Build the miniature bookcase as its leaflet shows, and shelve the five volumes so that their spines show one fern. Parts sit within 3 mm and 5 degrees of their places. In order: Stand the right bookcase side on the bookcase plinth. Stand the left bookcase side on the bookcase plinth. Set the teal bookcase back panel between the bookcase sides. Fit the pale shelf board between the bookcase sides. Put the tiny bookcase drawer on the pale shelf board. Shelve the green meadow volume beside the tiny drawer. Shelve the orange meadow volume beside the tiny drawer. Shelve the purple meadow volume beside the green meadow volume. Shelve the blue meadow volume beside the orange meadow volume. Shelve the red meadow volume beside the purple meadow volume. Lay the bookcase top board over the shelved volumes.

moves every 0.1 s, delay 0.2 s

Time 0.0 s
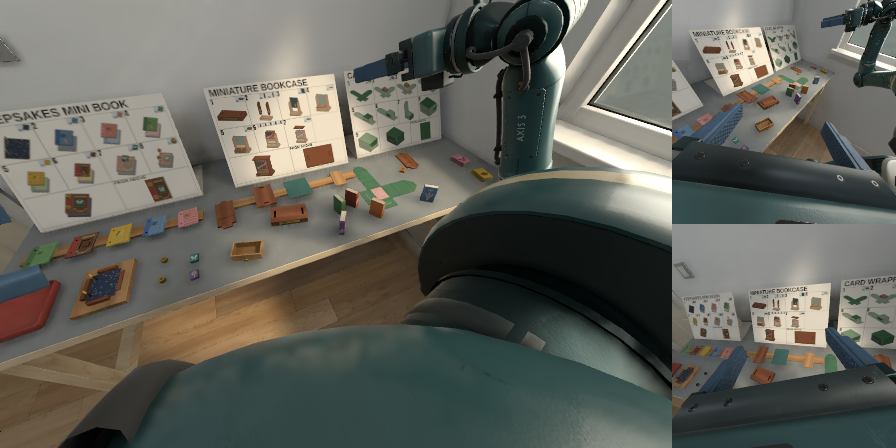C547 R519528368439536571575498566110e586575323 L425542283554534577581506441110e398592210 E462547

hold
R500497500 L500497500
R500490500e500490500 L500490500e500490500
R500482500e500482500 L500482500e500481500
R500476500e500476501 L500476500e499476501
R500475500e501475502 L500475500e498476502
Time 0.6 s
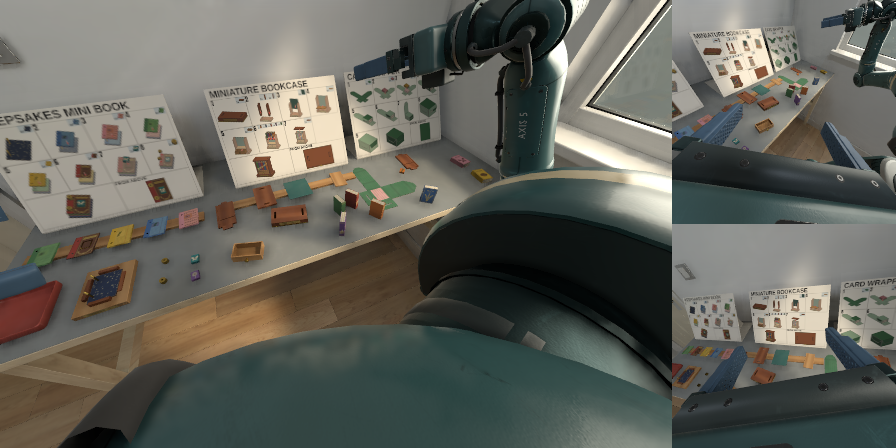C547 R519527368439536571575498566110e586576323 L424542283554534577581506441110e398593210 E462547

R500476500e501475501 L500476500e498476501
R500480500e500480499 L500480500e501480499
R500488500e498489497 L500488500e504486497
hold
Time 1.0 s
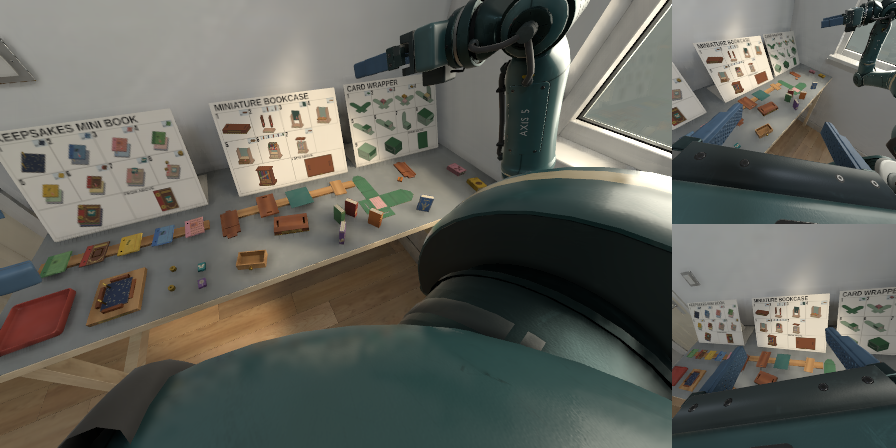C547 R519526368439536571575498566110e586574324 L424541283554534577581506441110e397592210 E462547

R500500500
hold
hold
hold
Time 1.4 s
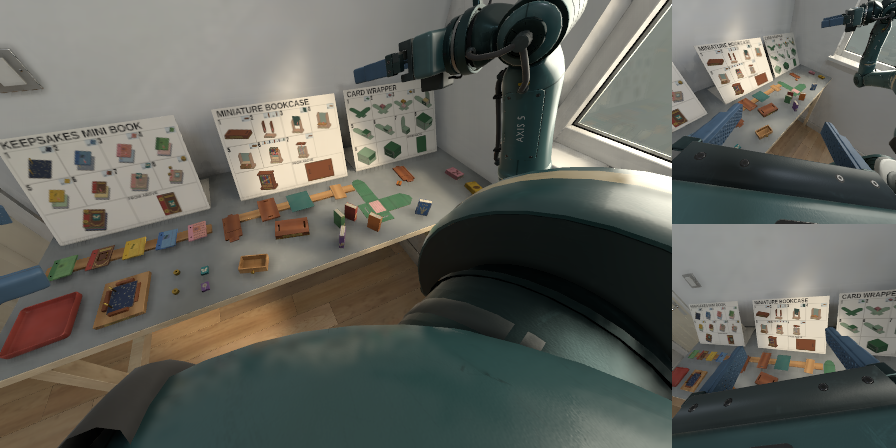C547 R519528368439536571575498566110e586575323 L424542283554534577581506441110e398592209 E462547

R494501496498499498470 L499504499498498500470
R487502490496498495500 L496509499496495500500
R478506483492496492500 L493517498493491500500
R471513477489495489500 L490522497491488501500
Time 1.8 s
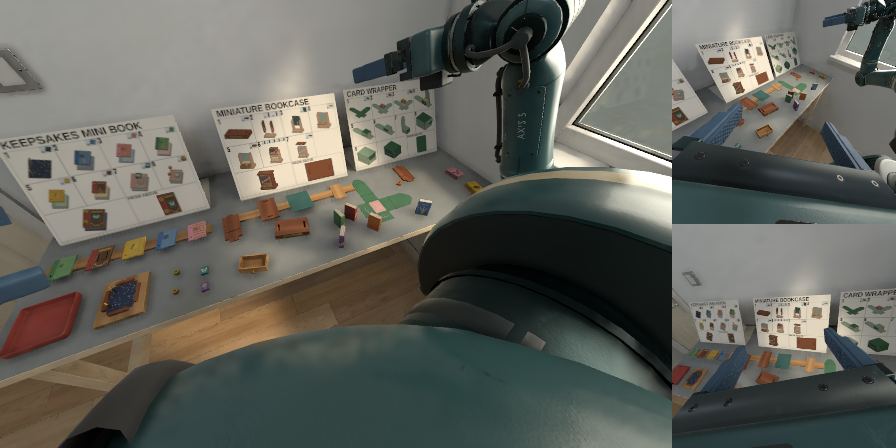C547 R518528367439538569574498567102e586574323 L424543283552535578582505443106e398592209 E462547

R468522475489495488500 L489525497490487501500
R469528475489495488500 L489524497490487501500
R474532479490496490500e514453498 L491522497490489501500
R481532484491497492500e499480505 L492519496491490501500
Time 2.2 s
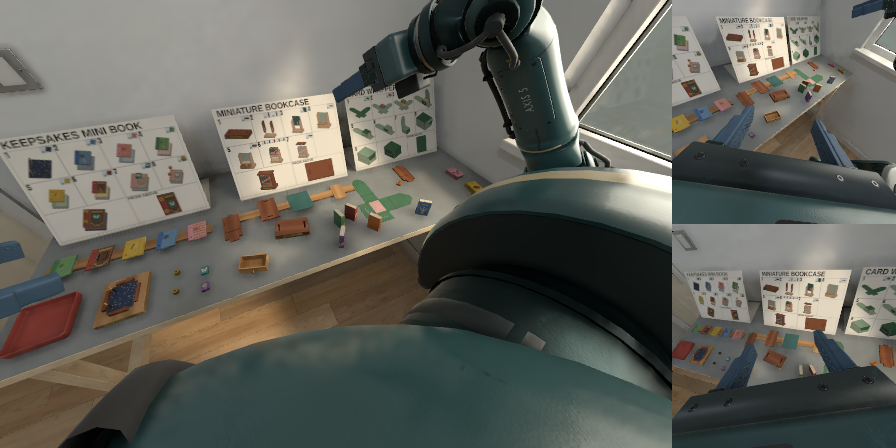C547 R506535358442556559569496572080e592557326 L420552282539546580590499457080e398593203 E462547

R482532486492497494500e482509515 L492518497492490500500
R479537484492496493500e472523520 L491521497491489500500
R477545481492496491500 L490524496490488501500
R477549481492496491500 L490526495489487501500
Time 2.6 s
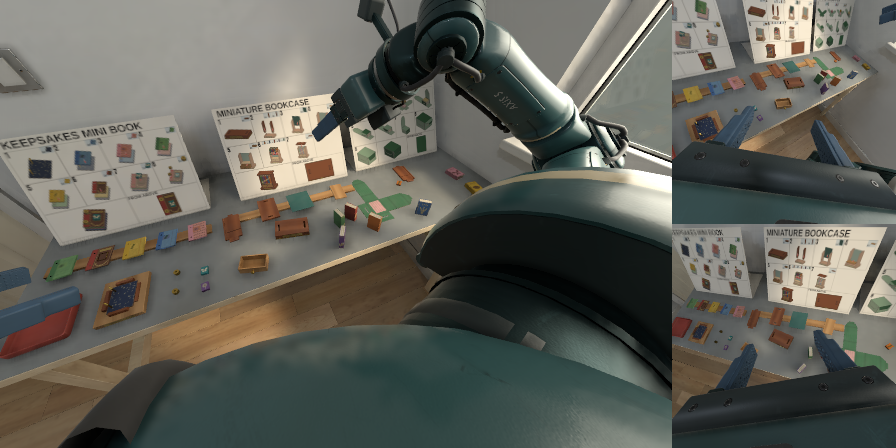C547 R498548351447570549566497575080e593547328 L417561280526556579596495472080e398594197 E462547

R479550483492496492500 L489526495489486501500e501502494
R482551485493497492500 L489526495489486501500
R483553486493497493500 L490526495489486501500
R484553486493497494500 L489526494489486501500e496495492
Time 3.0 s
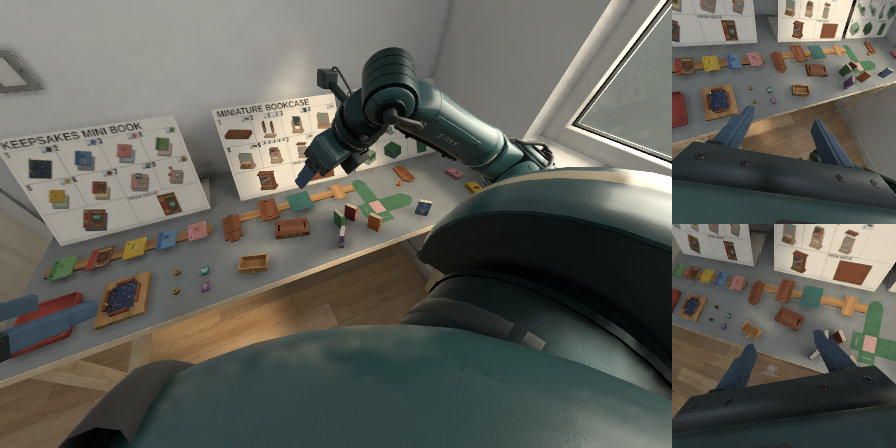C547 R489569343454581537561498579080e580558335 L412571279511568573599493492080e399594193 E462547

R485551487494497494500 L489526494489486500500e491490489
R488542490496498495500 L489526494489486500500e489486489
R492529493497499496500 L489526494489487501500e489486493
R496515496 L490525493489487501500e489487496
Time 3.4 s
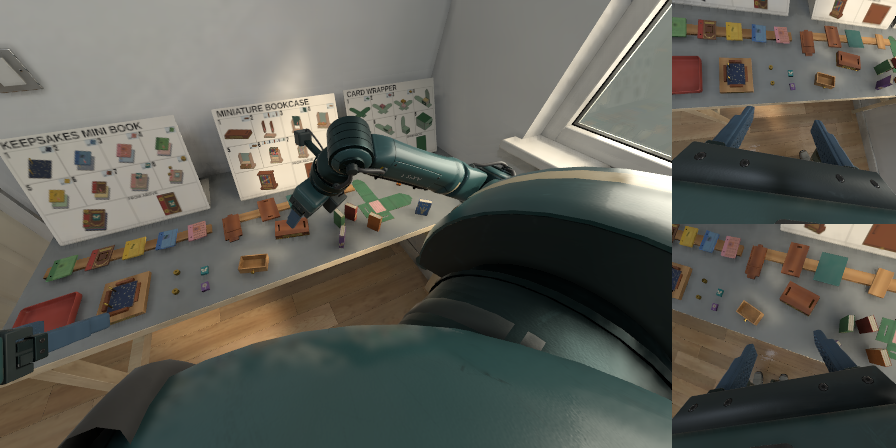C547 R482590337461588528557500582080e573569334 L408582276497579562599494513080e397592190 E462547

L491525493489487501500e490488499
L492520495491489501500e492490501
R500500500 L494514496494492500500e495492501
L497507497496496500500e497496501
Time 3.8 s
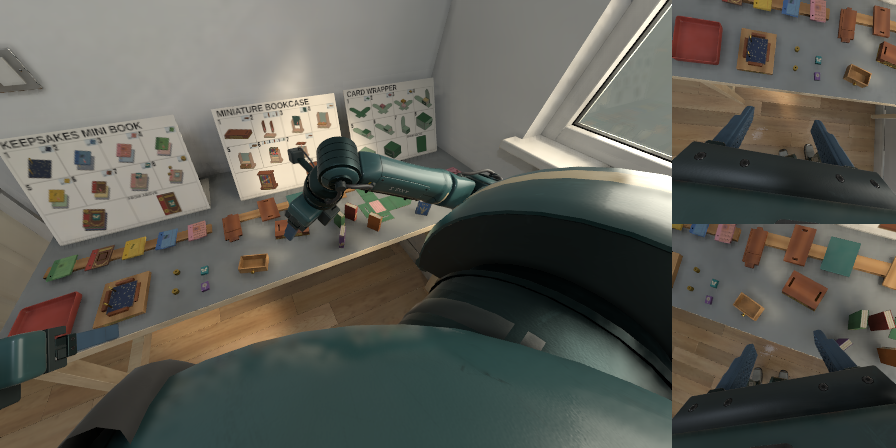C547 R480596336463589526557500582080e570573334 L404593274486587547595498532080e393587188 E462547

Le498498501
L500500500500500500500
hold
E501500
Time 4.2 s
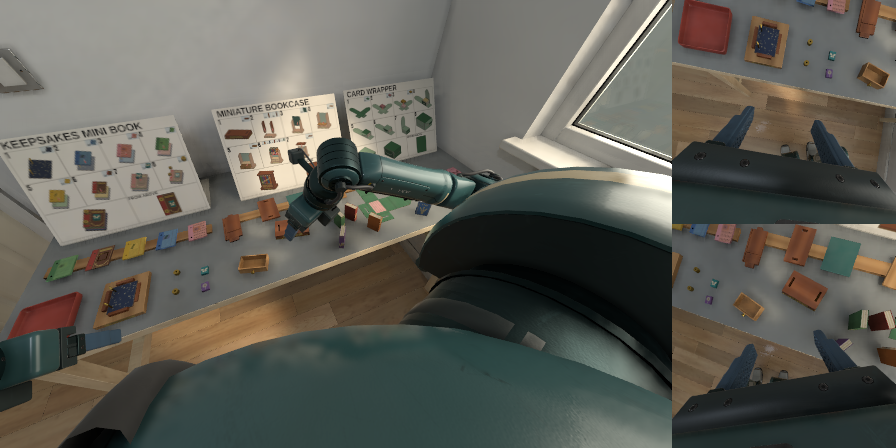C547 R480596336463589526557500582080e571573334 L402596273483589542593500537080e391585188 E462547

E514501
E542503
E577505
E605507
E617507
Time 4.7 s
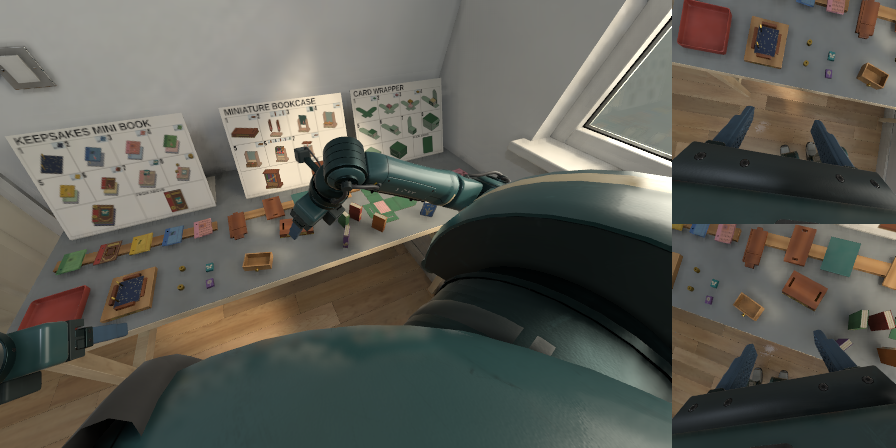C547 R486596337464589528561500579080e576573330 L405595278485589543595500533080e389585194 E465548

E610507
E583505
hold
hold
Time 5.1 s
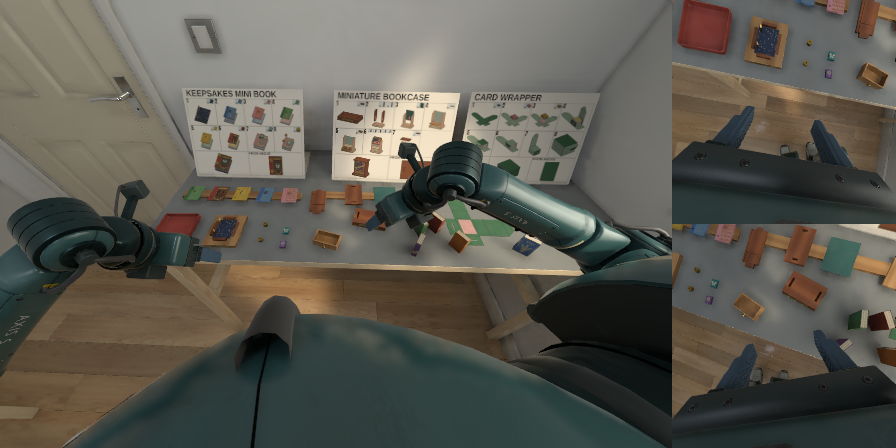C549 R533595333480589541589500545080e612572288 L435595315505589545599500488080e385584246 E490549

hold
hold
hold
hold
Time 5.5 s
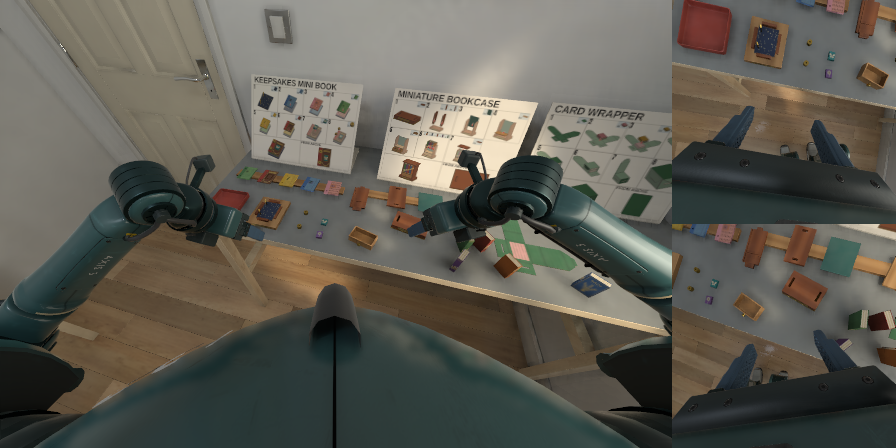C549 R550595326487589544596500529080e619572269 L450595325513589543596500472080e389584265 E500550

hold
B502499498
B510494492
B522487482
B535479471
B544473463
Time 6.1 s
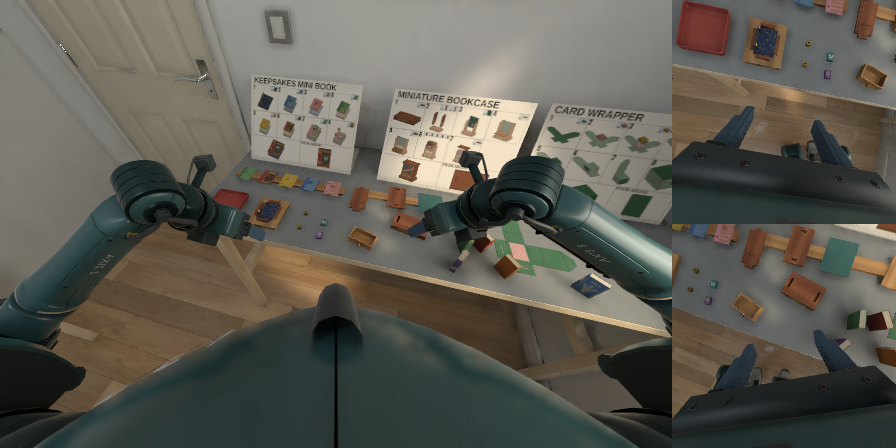C549 R550595326487589544596499529080e620572269 L450595325513589544596500472080e389584266 E500550

B550468458
R501500500 B553466455
B553466455
B551468458
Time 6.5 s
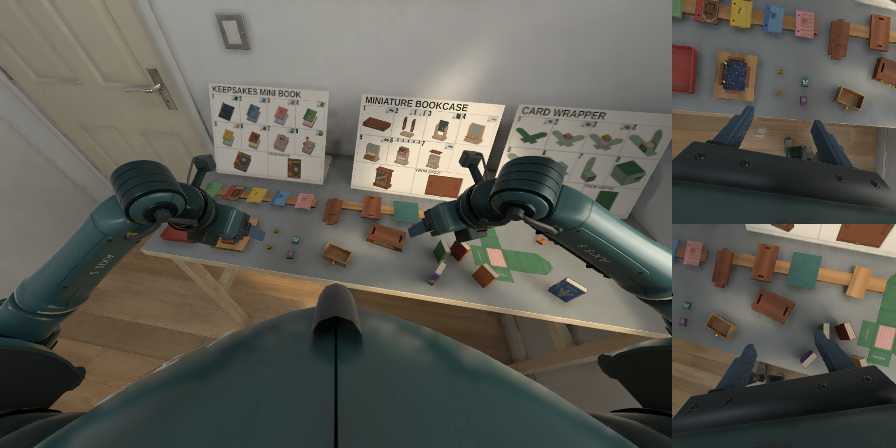C549 R550595326487589544596500529080e620572269 L450595325513589544596500472080e389584265 E500550

B545472462
B536478470
B524485479
B512493489
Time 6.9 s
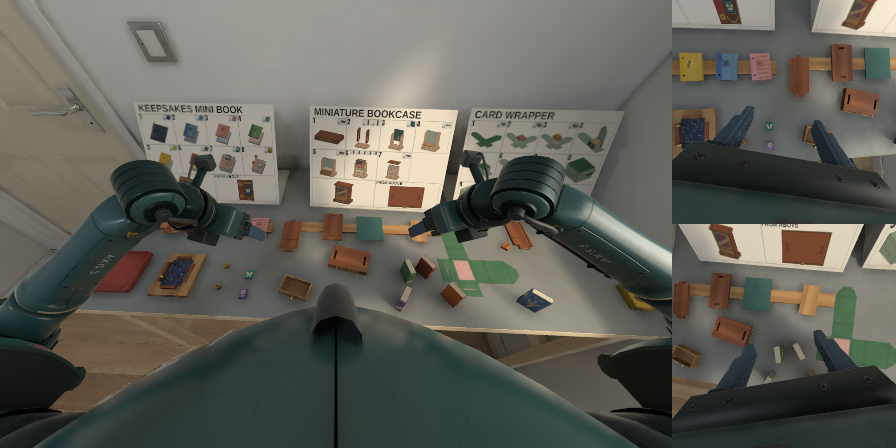C550 R550595326487589543596500529080e619572268 L450595325513589543596500472080e389584265 E500550

hold
hold
hold
hold
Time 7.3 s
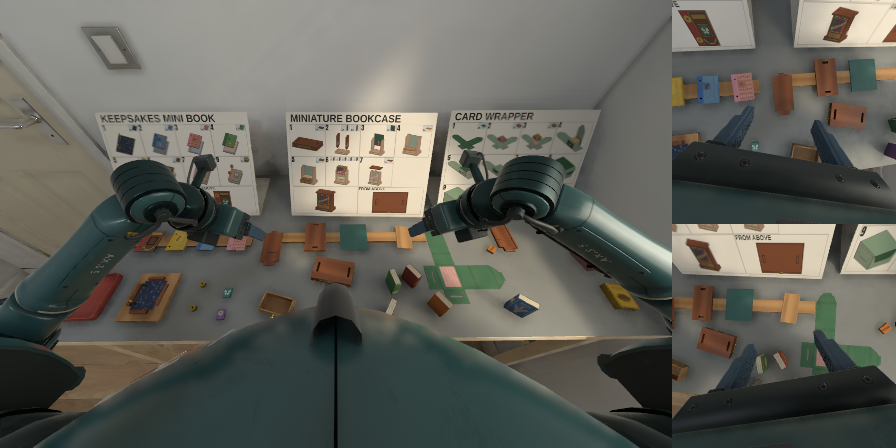C550 R550595326487589543596500529080e619572269 L450595325513589543596500472080e389584265 E500550

hold
L500500500
hold
hold
L501507504500498500484
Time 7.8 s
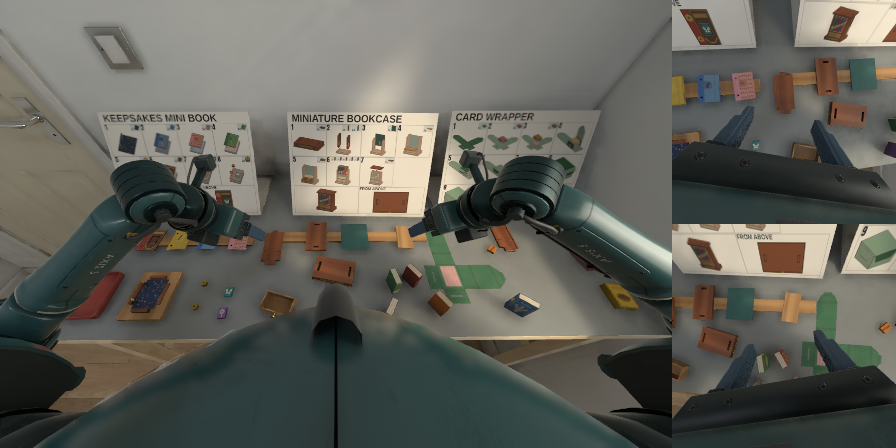C549 R550595326487589544596500529080e620572269 L450595325513589543596500472080e389584265 E500550

L503516510500495499500
L506529517500491498500
L508538524500488497500
L509543526500486497500
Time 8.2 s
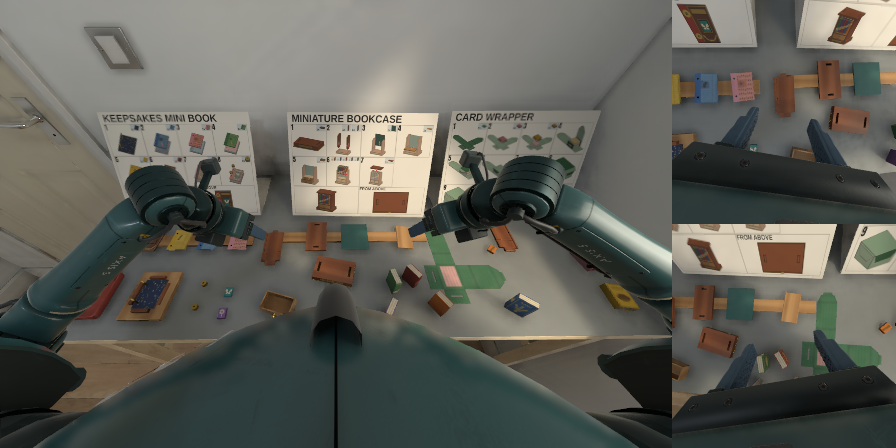C549 R550595326487589544596500529080e620572269 L451599328512589544597499477065e390585265 E500550

L509542526501486497500
L507533520501489498500
L505523513501493498500
L502511507501496499500
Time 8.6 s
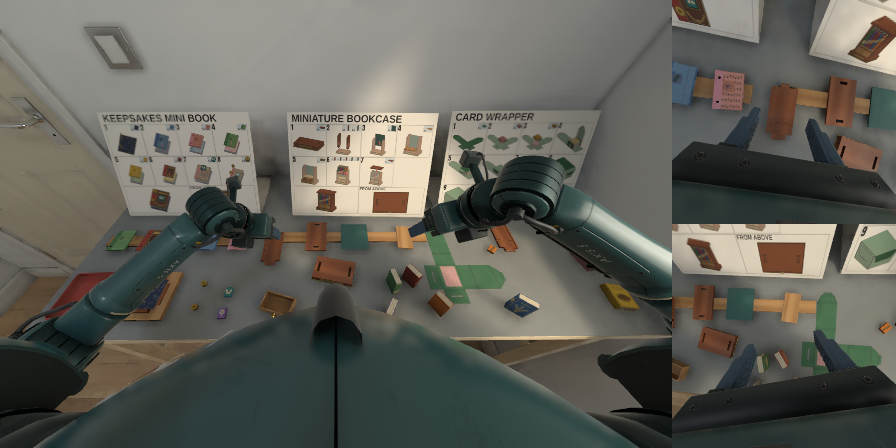C550 R550595326487589544596500529080e620572269 L454616339507589546600495496064e398593266 E500550

hold
hold
L500500500
L500502500
L500509500
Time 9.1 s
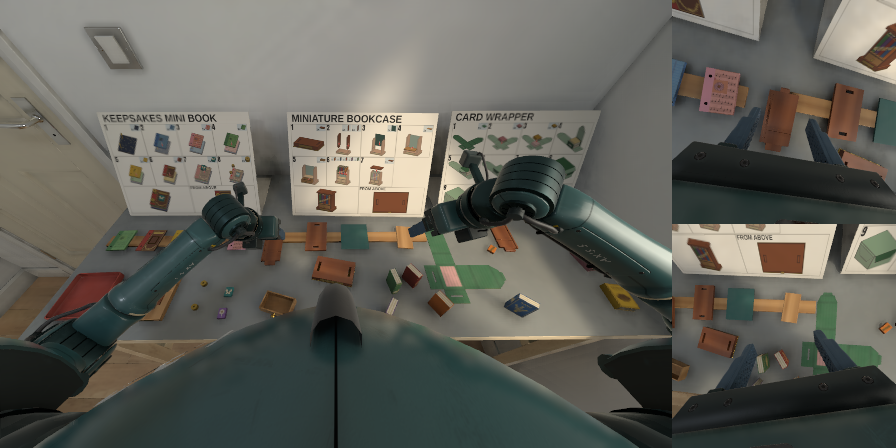C549 R550595326487589544596500529080e620572269 L455620341505588546600493501064e401595266 E500550

L499517500499500500500
L499523500
L500523500
L500517500
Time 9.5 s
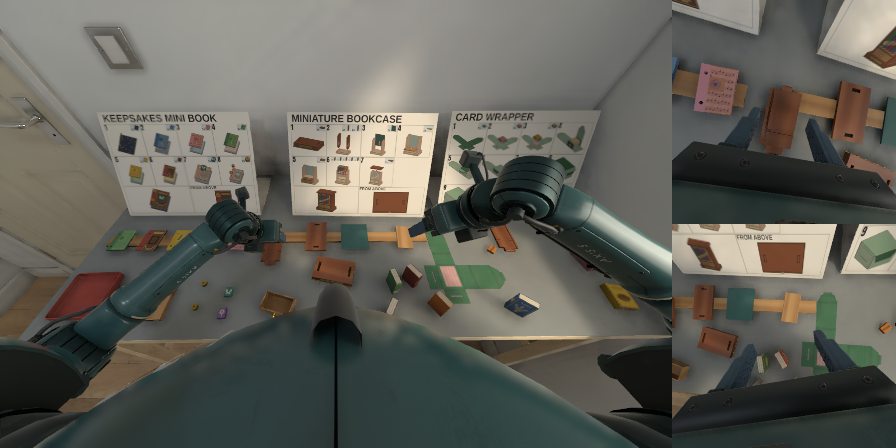C549 R550595326487589544596500529080e620572269 L455625342505589546600493501064e401596265 E500550

L500510500
L500504500
hold
hold
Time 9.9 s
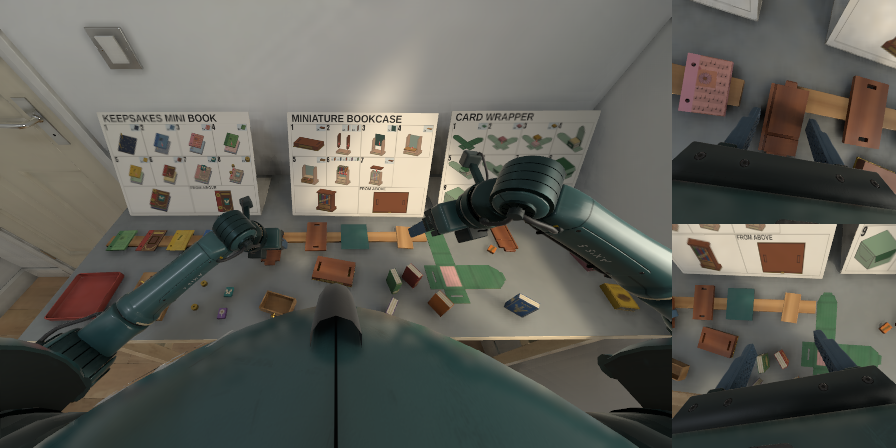C549 R550595326487589544596500529080e620572269 L455631342505589546600493501064e402597262 E500550

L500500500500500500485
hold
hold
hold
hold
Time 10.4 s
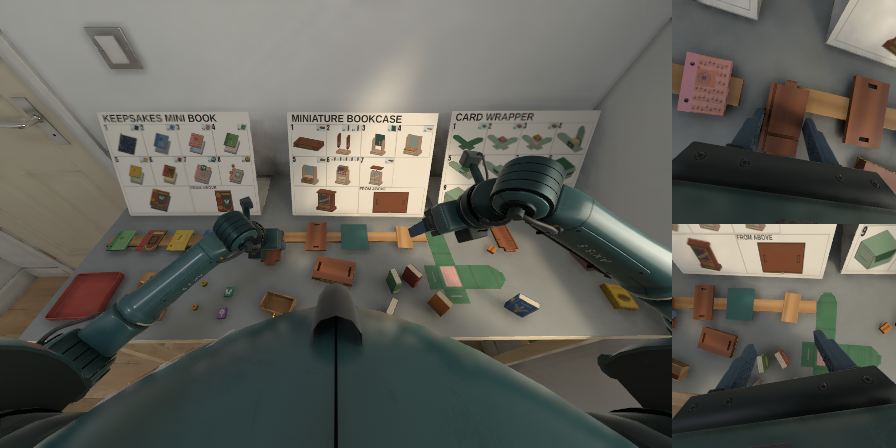C550 R550595326487589544596500529080e620572269 L455631342505589546600493501052e402597262 E500550

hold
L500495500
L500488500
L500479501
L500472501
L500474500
